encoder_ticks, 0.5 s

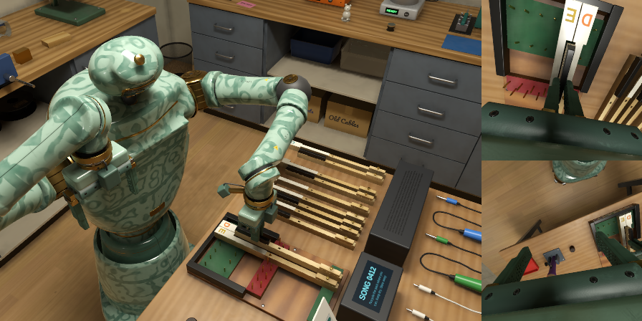R joints 142 54 -75 122 -104 147 -158, 345 -225 1106, 0 0 -100, 0 100 0, 110. L joints 122 19 -102 97 133 -97 116, 515 43 890, 1 -1 -100, -18 98 -1, 9. Torso joints 182. Base. Camera 903 -476 1707, -49 57 -66, 77 64 -1
3668,2660,1193,3440,859,3718,245,110,3432,2260,888,3152,3563,941,3365,9,182,0,0,2048

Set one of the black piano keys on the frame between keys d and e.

3668,2660,1193,3440,859,3718,245,110,3416,2259,882,3154,3541,955,3365,0,182,0,0,2048
